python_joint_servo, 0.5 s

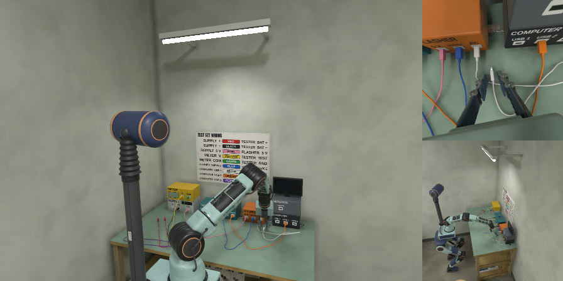R joints 41 55 38 80 -32 36 -10, 691 -163 768, 37 7 -93, 20 -98 0, 30. Torso joints 234. Base. Camera -753 -421 1510, 92 37 -15, 37 -93 -3
arm.servo_j([0.715, 0.961, 0.656, 1.396, -0.557, 0.622, -0.182])
arm.gripper.move(0.030)
torso.move(0.234)
base.move(0.000, 0.000, 0.000)

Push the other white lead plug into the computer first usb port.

arm.servo_j([0.673, 0.938, 0.664, 1.281, -0.524, 0.818, -0.198])
